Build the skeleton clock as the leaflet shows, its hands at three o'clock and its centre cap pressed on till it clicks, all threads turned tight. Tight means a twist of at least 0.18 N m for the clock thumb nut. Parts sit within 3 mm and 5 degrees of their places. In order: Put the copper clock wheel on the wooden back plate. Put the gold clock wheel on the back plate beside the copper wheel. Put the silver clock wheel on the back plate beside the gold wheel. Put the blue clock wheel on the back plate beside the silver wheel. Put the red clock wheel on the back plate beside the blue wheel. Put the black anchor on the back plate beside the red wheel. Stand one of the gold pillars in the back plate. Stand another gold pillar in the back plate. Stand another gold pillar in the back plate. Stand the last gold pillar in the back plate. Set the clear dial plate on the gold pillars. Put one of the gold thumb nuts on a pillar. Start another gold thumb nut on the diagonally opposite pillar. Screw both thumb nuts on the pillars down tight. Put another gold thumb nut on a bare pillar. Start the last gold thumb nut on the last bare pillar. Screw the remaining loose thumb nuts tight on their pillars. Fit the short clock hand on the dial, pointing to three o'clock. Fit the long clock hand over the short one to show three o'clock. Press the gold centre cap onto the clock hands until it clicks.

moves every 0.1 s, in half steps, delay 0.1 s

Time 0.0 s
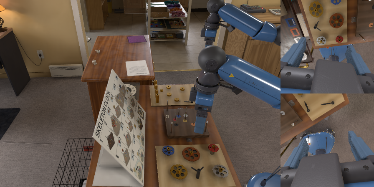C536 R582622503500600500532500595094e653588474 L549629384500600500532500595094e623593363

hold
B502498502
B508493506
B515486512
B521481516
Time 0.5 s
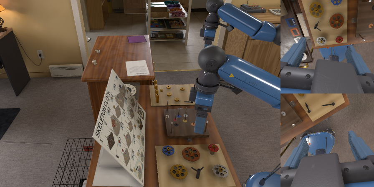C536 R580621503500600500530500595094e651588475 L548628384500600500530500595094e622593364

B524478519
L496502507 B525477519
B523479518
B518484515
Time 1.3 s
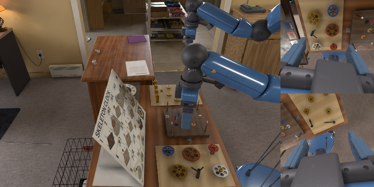C536 R560623511500600500523500597094e634588488 L538629389500600500523500597094e614593375

hold
hold
hold
hold
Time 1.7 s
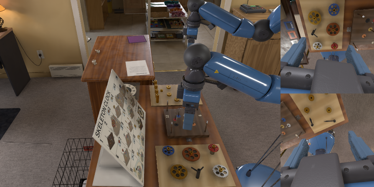C536 R561622510500600500523500597094e634588487 L539629389500600500523500597094e614593375

R502498500
hold
hold
hold
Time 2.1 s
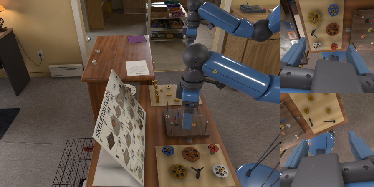C536 R561622510500600500523500597094e634588488 L539629389500600500523500597094e614593375

B503497502
B507493506
B512489510
B517485513
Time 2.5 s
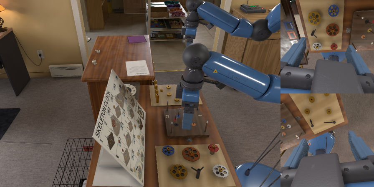C536 R559622510500600500521500598094e632588489 L538628389500600500521500598094e613593376

B521481516
B524478519
B526476522
B528474524
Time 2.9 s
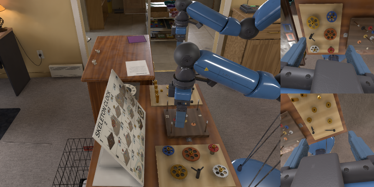C536 R546622514500600500516500599094e622588495 L532629392500600500516500599094e608593382

B530473525
B531472525
B531472525
B530473525
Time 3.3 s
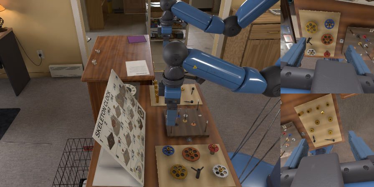C536 R528622517500600500508500600094e605588504 L523629394500600500508500600094e601593390

B529474524
B526476522
B523478520
B520481517
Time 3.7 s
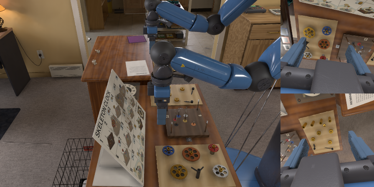C536 R511622519500600500501500600094e589588511 L515629395500600500501500600094e593593397

B517485513
B512489510
B508493507
hold
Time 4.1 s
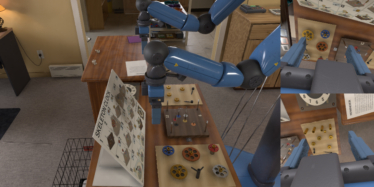C536 R501623519500600500497500600094e579588515 L511629396500600500497500600094e588593401

hold
hold
hold
hold
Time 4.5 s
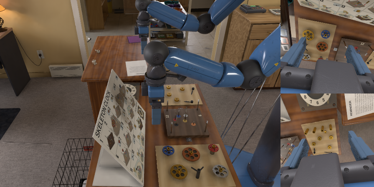C536 R502622518500600500497500600094e577588515 L511629395500600500497500600094e587593401

hold
L508512501500504500495
L524526500500508500482
L548546500500512500500
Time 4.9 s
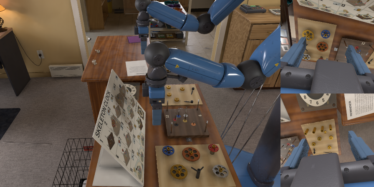C536 R501622519500600500497500600094e578588515 L512631396500600500499500600094e588593401

L566564499500518500466
L576576500500522500500
L580582500500522500461
L580584500500524500500
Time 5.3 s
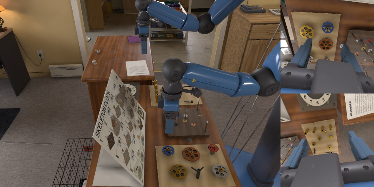C536 R502622518500600500497500600094e577588515 L527646396500600500514500599061e602601402

L578584500500524500477
L574584500500522500500
L564580501500518500496
L546572502500512500500
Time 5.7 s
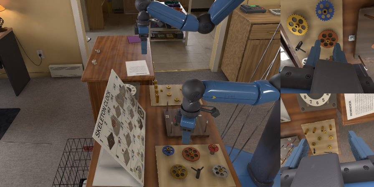C536 R501622519500600500497500600094e577588515 L544665396500600500531500595027e621607403

L526562500500508500500
L512550499
L504536500
L502518500
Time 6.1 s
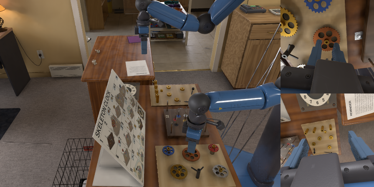C536 R501622518500600500497500600094e577588515 L549678396500600500535500594027e628608404

L500504500
hold
hold
hold
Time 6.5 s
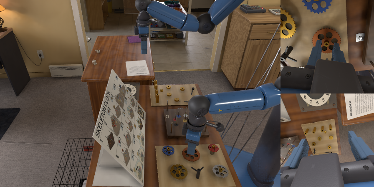C536 R501622518500600500497500600094e577588515 L549679396500600500535500594027e628608404

hold
L500508500
L500518498
L500520498
L500518500
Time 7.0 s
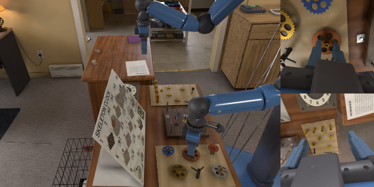C536 R501622518500600500497500600094e577588515 L549681396500600500535500594027e627608404

L502510500
hold
L500500500
L500500500500500500473
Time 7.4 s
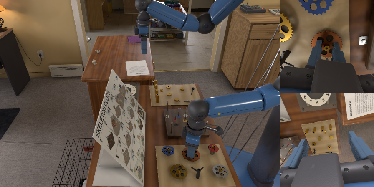C536 R501622518500600500497500600094e577588515 L549684395500600500535500594027e627608404

hold
hold
hold
hold
hold
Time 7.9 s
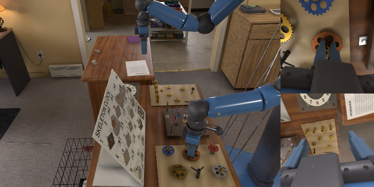C536 R501622518500600500497500600094e577588515 L549684395500600500535500594012e627608404

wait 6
L502484500
L504468504
L506466525
L512472549
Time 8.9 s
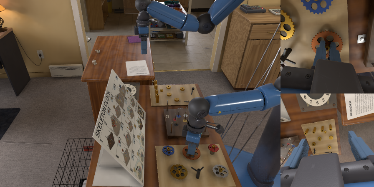C536 R501622518500600500497500600094e577588515 L549680396500600500535500594012e628608404

L520478580
L526482602
L527484611
L527486611
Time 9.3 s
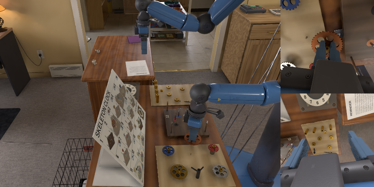C536 R501622518500600500497500600094e577588515 L553675412500600499535501594012e633608406

L524488602
L519492586
L512502555
L506514527
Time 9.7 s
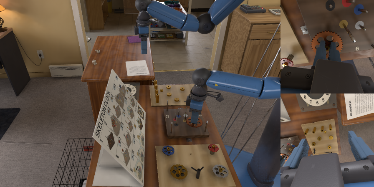C536 R501622519500600500497500600094e577588515 L559673435500600499535501594012e633609407

L501512510
L500504502
hold
hold
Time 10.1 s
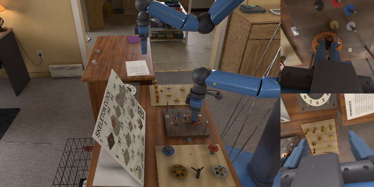C536 R501622518500600500497500600094e577588515 L559675438500600500535500594012e633608407

hold
L500506500
L500512500
L500516500
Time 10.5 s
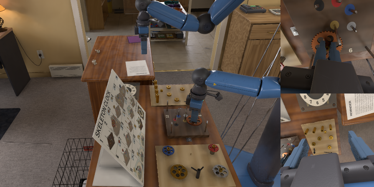C536 R501622519500600500497500600094e577588515 L560676438500600500535500594012e633608407

L500518500
L500516500
L500514500
hold
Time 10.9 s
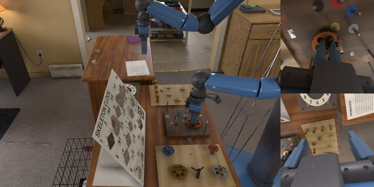C536 R501622518500600500497500600094e577588515 L559680438500600500535500594012e632608408

hold
hold
L500500500500500500510
L500500500500500500508
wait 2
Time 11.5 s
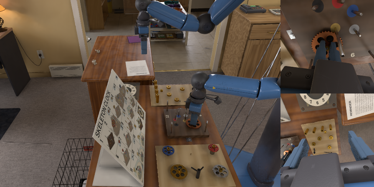C536 R501622518500600500497500600094e577588515 L559681438500600500535500594012e632608408

hold
hold
L502492500
L502478500
L495472488500498500500
